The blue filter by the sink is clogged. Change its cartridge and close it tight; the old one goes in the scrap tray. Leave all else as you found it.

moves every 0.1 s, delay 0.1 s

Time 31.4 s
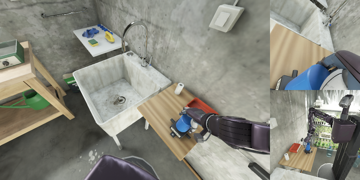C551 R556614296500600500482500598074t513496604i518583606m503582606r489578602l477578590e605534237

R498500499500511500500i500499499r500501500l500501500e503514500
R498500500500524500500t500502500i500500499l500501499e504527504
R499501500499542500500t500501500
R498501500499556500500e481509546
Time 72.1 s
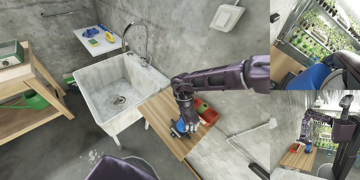C551 R556616297500600500524500403047t514511605i518571605m503570606r490563602l477564592e571529276

R500500500500564500500t500523495i499486498m501490498r500499500
R500500499500563500500t500517497i499489499m500492499e541515475
R500500499500563500500t500515498i499490499
R500500499500564500500t500518497i499489499m500491498r500499500e544512462
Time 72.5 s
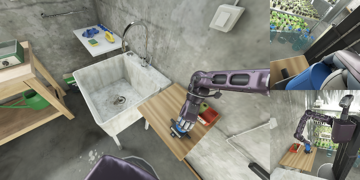C551 R556616297500600500442500419048t513510604i518571605m503570606r489563602l477564592e585534268

R500500499500563499500t501526495i499485498m501489498e545516454
R499499499500553499500t503538489i499478497m501486497r501497499e540518454
R499499499500540500500t504543484i499475495m501484496r501496499
R499499499500523500500t505543484i499474495m500483496
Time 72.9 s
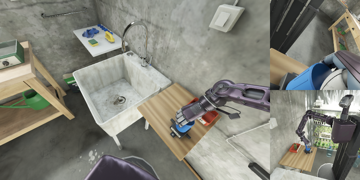C551 R556616297500600499402500479047t512511604i518571605m503570606r490563602l477564592e599539252

Rt505542485i499475495
Rt504539487i499477496m501484497
Rt504534490i499480497m501487497r500497500
Rt503526494i500484498m501489498r500498500
Rt501515498i500491499m501494499r500499500
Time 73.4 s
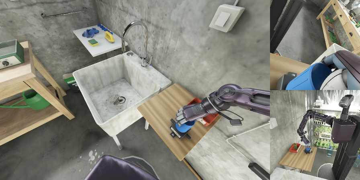C551 R556616296500600499401500488048t513510604i518571605m503571606r489563602l477564592e600539250

Rt500503500i500498500m500499500r501500500
Rt500499500i500501500m500501500r500502500l500502500
Rt500497500i500503500m500503500r500504500l500504500
Rt500491499i500507500m500507500r500511500l500509500
Rt500485499i500511500m500514499r500516500l500515498
Rt500491500m500509500r500512500
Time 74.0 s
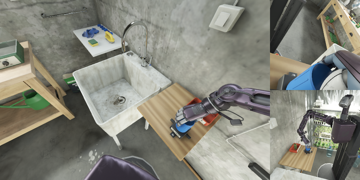C551 R556616296500600499401500487066t513500604i518580606m503579606r489574603l476575591e600539250

Rt500497500i500501500m501501500
R498500501500496500500t500502500i500497500
R499500501500485500500i500497500
R499500500500471500500
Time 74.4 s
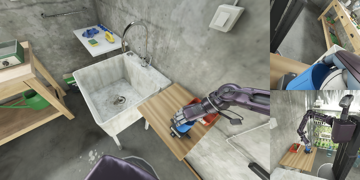C551 R556616297500600500402500480070t512498604i518580605m504580606r489580602l477581590e599540252

R498500500500454500500
R498500501500443500500e473504537
R498499502501438500500e463490541
R497499501501437500500e452474541
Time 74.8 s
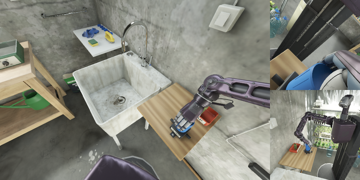C551 R556616297500600500439500421069t512498604i518580605m504580606r489580602l477581589e590540264

R497499500500436499500e445466537
R498500500500436499500e449471528
R499499499500436499500
R499499499500437500500
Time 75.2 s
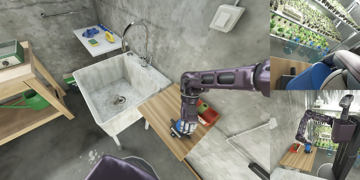C551 R556616297500600500522500403069t512498604i518580605m504580606r489580602l477581589e572529276

R499499499500437500500e488491503
R498500500500437500500e498494499
R498500500500437500500
R498499500500438500500
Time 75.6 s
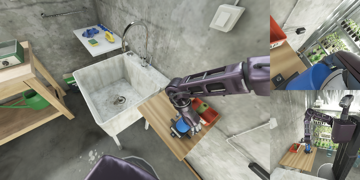C551 R556616297500600499589500455069t512498604i518580605m504580606r489580602l477581589e569526276

R498499499501438500500
R498500499501437500500
R499500499500437500500
R499500499500437501500e541504472
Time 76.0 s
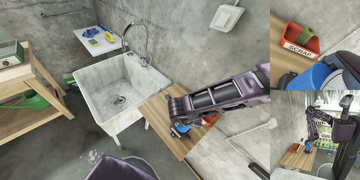C551 R556617297500600499592500539069t512498604i518580605m504580606r489580602l477581589e572520272

R499499499500437501500e558515460
R500500499501437501500e569527446
R501499500501438501500e565532436
R501499500501442500500e555532435
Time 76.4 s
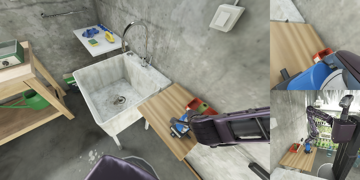C551 R555616296500600498530502595069t512498604i518580605m504580606r489580602l477581589e595528253

R502499501502453500500e533522451
R501500502502468500500t500512501i500491500m500491500r500491500l500493502e516511471
R500500502501484501500t500514501i500488500m500489500r500489500l500489502
Rt500512500i500489500m500489500r500489500
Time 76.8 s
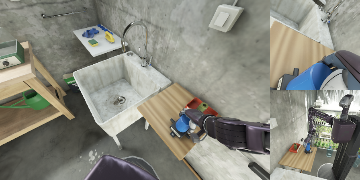C551 R556616296500600500482500598053t512507605i518573606m504573606r489573603l477574591e604534239

Rt500501500i500501500m500501500r500497500l500497500
Rt501514498i500494500m500498499
Rt502531493i499485498m500494498l500501500
Rt503540488i499478497m500489498
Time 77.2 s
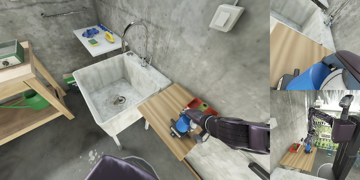C551 R556616296500600500481500598048t513511605i518572605m504572605r489570603l477571592e604534239

Rt503537489i499478497m500489498
R499499501500505499500t504540485i499472494m500484497r500494500l500494500e502506499
R499499502500515499500t504540485m500483497e505518500
R498500501499530500500i499473495m500484497e505531506
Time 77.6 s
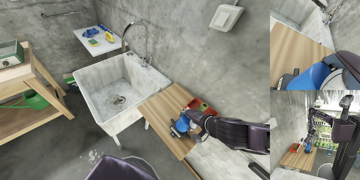C551 R556616296500600500489500599047t513512605i517571605m503571605r489565603l477566592e605537239

R499500501499546500500t503537487i500475495m501486497
R498500501499557500500t503533490i500479497m501488498r501495499e477508548
R497500501500563499500t501526494i500483498m501490498e456472567
R498500501500563499500t501520496i499486499m500492499r500498499e436451569
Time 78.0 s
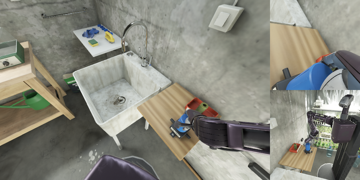C551 R555616296499600499557501582047t512511605i518571605m503571605r490564602l477565592e597540255

R499500501500564498500t501517497i499488499m500493499e431453558
R499500501499564499500t502516498m500492499e433461543
R500500501499565499500t503522496i499485499m500491499e444475530
R500500501500565500500t504533491i499479497m500488498r501497500
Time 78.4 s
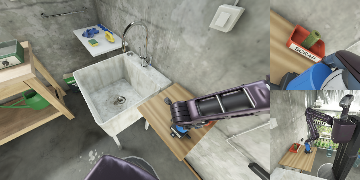C551 R556617297500600500600500510048t512510604i518571605m503571605r489564602l477565592e573525273

R500500500500564500500t505542485i499475495m501486497r501496500e486506511
R500500500499564500500t505542485i499474495m501485497e492507508
R500500500499564500500t505543484i499473494m501484497r500495499l500499500e494506506
R500500500500564500500t505541486i499475495m500485497e502507502
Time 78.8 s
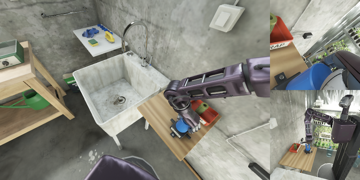C551 R556617297500600499571499430047t513511605i518571605m504571605r490563602l476565592e569527277

R500500500501563500500t504536488i499478496m500486497r500496499
R500500500500564500500t503530492i499481497m500489498r500497500e518510493
R500500500500563500500t501523496i499485499m501491499r500499500
R500500499500563500500t500518497i499488499m501493499e534512481
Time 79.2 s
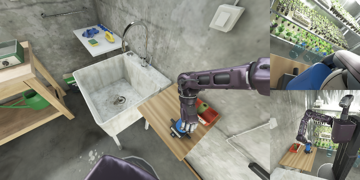C551 R556616297500600500492500400048t513511605i518571605m503571606r489563602l476564592e574531275

R500500499500563500500t500515498i500489499r501500500e545516471
R500500499500563500500t500517498i500487499e545513465
R500500499500563500500t501527494i499483498m500490498r500498499e546516457
R499500499500559500500t504539487i499476495m500486497r500496499e543518453
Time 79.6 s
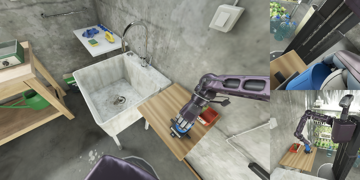C551 R556617297500600500419500442048t512510605i518571605m504571606r490563602l476564592e592537262

R499499499500548500500t505543484i499474495m500485497r500495499e533515459
R499499499500532500500t505543484i499473494
R499499500500516500500t505541485i498474495
Rt505537488i498477496m500486497r501496499
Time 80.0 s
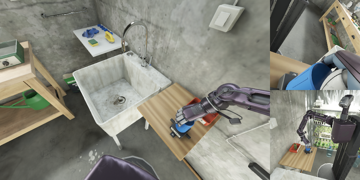C551 R556617296500600499401500488047t512511605i518571605m503571606r489563602l476564592e600540250

Rt504531492i499481497m500489498r501497500
Rt502523495i499485498m501491498r500498500
Rt501517497i499488499m501493499r500499500
Rt500514498i499489499
Rt500516498i500487499
Rt501525495i500483498m500490498
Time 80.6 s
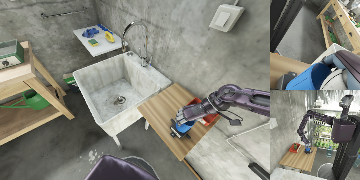C551 R557617296500600500401500488047t513512605i518571605m504571605r489563602l476564592e601540250

Rt502537489i499476496m501486497r501497499
Rt503543484i499473494m501484496r501496499
Ri499472494
R499498499r500496499
Rt502535489i499477496m500487498
Rt501516497i500490499m500494499r500499500
Rt500499500i500501500m500501500r500501500l500501500
Rt500497500i500503500m501503500r501503500l500503500
Rt500496500i500504500m501504500r501505500l500505500
Rt500486499i500510500m500512499r501518500l500514498
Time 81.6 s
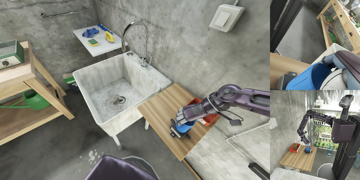C551 R557617296500600500401500488053t513509605i518574605m503573606r489565602l476566592e601540250

Rt500489500l501512498
Rt500493500i500503500m500503500r500510499l501508499
R499500500500499500500t500499500i500498500
R499500500500491500500t500501500
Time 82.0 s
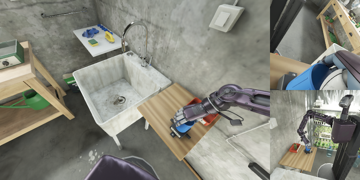C551 R557616296500600500401500488072t513497604i518582605m503582605r490581602l477580590e601540250

R499500500500479500500i500499500l500501499
R498500501500462499500
R498500501500447499500
R497500501500438500500l500499501e467497541
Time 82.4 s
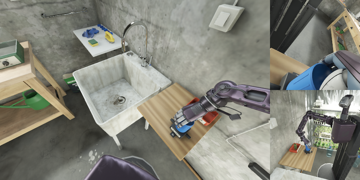C551 R557617297500600500412500453069t513498604i518580605m504580606r490581602l477580589e595542259

R497500501500436500500l500499501e455479543
R498499501500436500500e446467541
R498499500500436499500l500501500e447468532
R498499499500437499500e456475522
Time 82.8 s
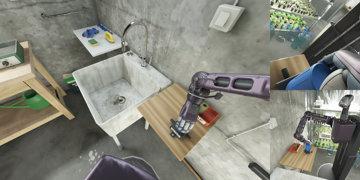C551 R556617297500600500479500402069t513498604i518580605m504580606r490581602l477580590e577533273

R499499499500437500500
R499499499500437500500e482488506
R499500499500437500500e494493500
R498500500500437500500e500493497
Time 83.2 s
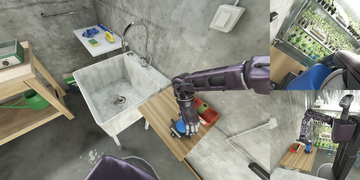C551 R556617297500600500561500421069t513498604i518580605m504580606r490581602l477581589e569527277

R498500500500437500500
R498499500501437500500
R498499499501437500500
R499499499501437500500
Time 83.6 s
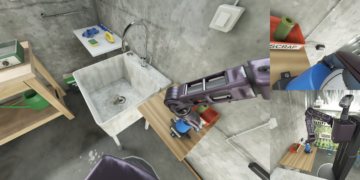C551 R556617297500600500600500496069t513498604i518580605m504580606r490581602l477581589e570522274

R499500499500437500500e531498478
R499500499500437501500e555515465
R500500499500437501500e566524452
R501500499501437501500e567530439
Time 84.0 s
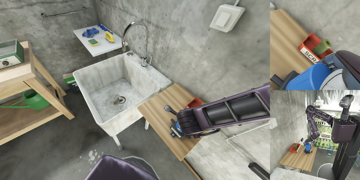C551 R556617296500600499568501574069t513498604i518580605m504580606r490581602l477581589e587525261

R501500499501437500500e559533432
R501499500501448500500e542527442
R501499502502460500500t500504500i500497500m500497500r500495500l500499501e523515461
R500499502501477501500t500512500i500489500m500488500r500487500l500491502e510506479
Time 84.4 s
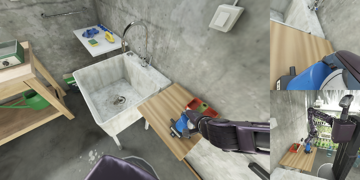C551 R555617296500600499496501600069t513499604i518580605m504580606r490581602l477581589e603535241

R500499502501490500500t500512500i500489500r500487500l500490502
R500499501500498500500t500510500i500490500m500489500r500494500l500492501
Rt500505500i500499500m500501499r499500500l500500499
Rt501520498i499491500m500498499r500502500l499503498
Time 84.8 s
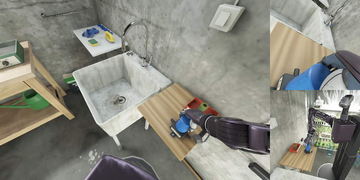C551 R556616296500600500481500598050t513508605i518572606m504571606r490568602l478568594e605535238

Rt502536491i499483498m500493498l499504498
R499500500t503538488i499478497m500489498l499504498
R499500501500501500500t503540485i499473495m500484497r500498500l499501498
R499500502500510500500i499472494r500494500l499497498e503512500
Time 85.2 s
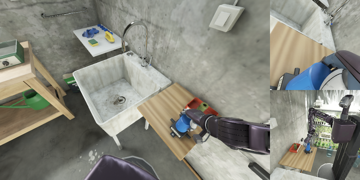C551 R556616296500600500481500598047t513513605i518573606m503572605r490570602l478569593e605535239

R499500502500522500500m501483497e506525501
R499501501500539500500i499473495m501484497e501536513
R499501501499554500500e488522536
R498501501499562500500e466488561
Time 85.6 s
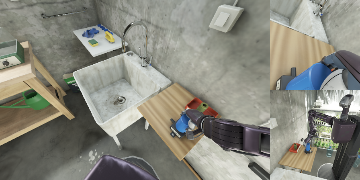C551 R556616296500600500518500598047t513512605i518572605m503571605r490565602l477566591e604545244

R498501502499564499500r500495499e441454574
R499500502500565498500e430447567
R500500501499565498500e428456551
R500501500499566499500t505541485m501485497e435465536
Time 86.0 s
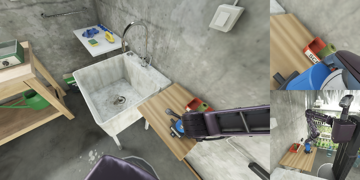C551 R556617297500600500587500549047t512511605i518571605m503571605r489564602l477566591e581528269

R501500501500566499500e456485523
R501500501500566499500
R501500500500565500500e495513509
R501501500500564500500e497509506
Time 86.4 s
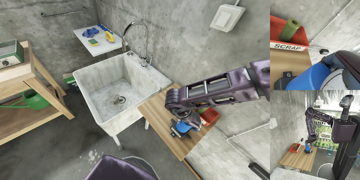C551 R556616297500600500593500463047t513511605i518571605m503571605r489563602l477566591e570527276

R501500500500564500500e499507504
R501500500500565500500e507508499
R501500500500565500500
R500500499500564500500
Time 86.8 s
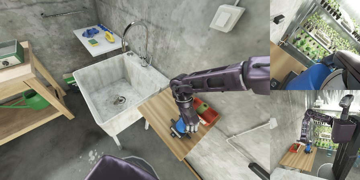C551 R556617297500600500530500405047t513511605i518571605m503571605r489563602l477566591e572530276

R500500499500564500500
R500500499500564500500e542515473
R500500499500564500500
R500500498500557500500e541512464
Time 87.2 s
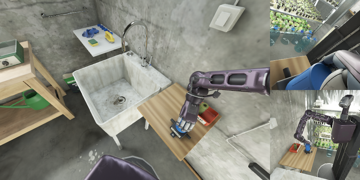C551 R557617297500600500445500416047t513511605i518571605m503571605r489563601l477566591e586535267

R500500499499548500500e534512466
R499500499500537500500e530515467
R499500500500530500500e523513472
R499500500500525500500t510541485
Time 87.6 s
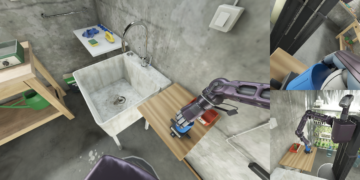C551 R557617296500600500407500464047t508512604i519571606m504571605r489564602l477566591e598540254

R499500501500521500500
R498500501500513500500
Rt514541485
Rt517541485
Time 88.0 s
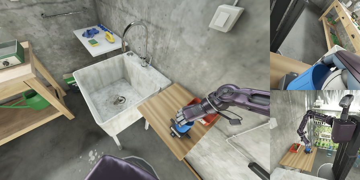C551 R556617296500600499401500486046t505512604i520570606m505571605r489565602l477566591e600540251

hold
Rt518542484
Rt512527494i497485498m499490498r500497500
R499500501t502505500i499497500m500498500r500499500
Rt499498500i500502500m500502500r500502500l500502500
Rt500497500i500504500m500504500r500504500l500504500
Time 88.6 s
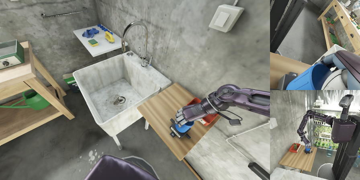C551 R556617296500600499401499486048t505510604i521571606m505572606r489565602l477566591e600540251

Rt501491499i499508500m500508500r500508500l500508500
Rt505479499i498518498m499517500r500517500l500518496
Rt506484500i498514499m499512500r500514500
Rt505492500i498504499m499504499r500510500
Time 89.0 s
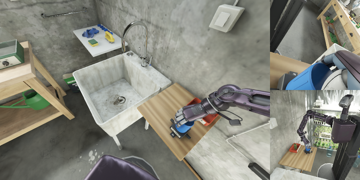C551 R557617296500600499401500487077t508495604i520586605m505585606r489579602l476580590e600540250

Rt503500501r500505500
Rt502502501m499498500
R500496500i499500500r500501500
R500486500i499501499
